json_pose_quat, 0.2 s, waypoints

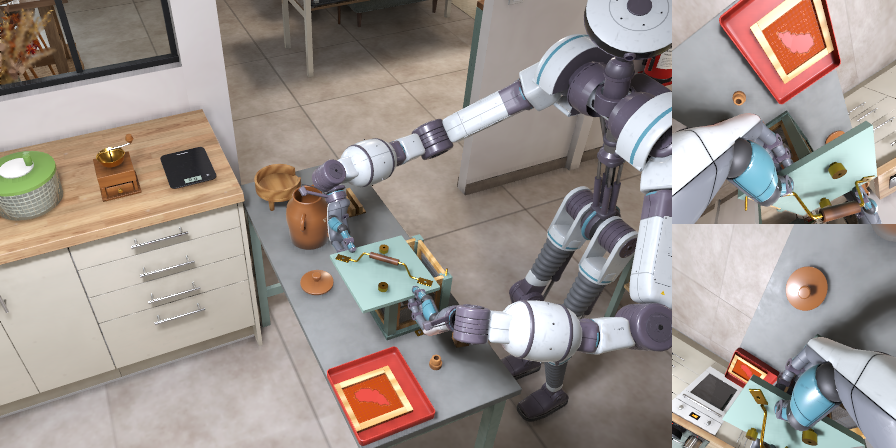R 795 -68 225, -1 100 0, 0 0 -100, 8, tips 21 43 152, 34 71 155, 9 72 154. L 698 159 225, 1 -100 -1, 0 -1 100, 8, tips 21 -43 153, 34 -71 154, 9 -72 155. Base. Camera 1320 1166 1514, -27 -70 -66, -93 37 -1
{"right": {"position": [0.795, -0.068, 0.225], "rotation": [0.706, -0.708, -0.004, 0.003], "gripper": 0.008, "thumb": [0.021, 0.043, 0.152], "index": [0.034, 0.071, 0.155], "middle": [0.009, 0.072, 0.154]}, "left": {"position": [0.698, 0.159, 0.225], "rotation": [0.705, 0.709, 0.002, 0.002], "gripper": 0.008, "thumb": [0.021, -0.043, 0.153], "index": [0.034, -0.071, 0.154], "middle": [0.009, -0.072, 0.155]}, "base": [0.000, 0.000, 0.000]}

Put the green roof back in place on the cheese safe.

{"right": {"position": [0.794, -0.068, 0.227], "rotation": [0.706, -0.708, -0.004, 0.004], "gripper": 0.000, "thumb": [0.022, 0.051, 0.150], "index": [0.033, 0.066, 0.153], "middle": [0.008, 0.068, 0.152]}, "left": {"position": [0.697, 0.160, 0.227], "rotation": [0.705, 0.710, 0.002, 0.003], "gripper": 0.000, "thumb": [0.023, -0.051, 0.150], "index": [0.033, -0.068, 0.153], "middle": [0.008, -0.066, 0.152]}}
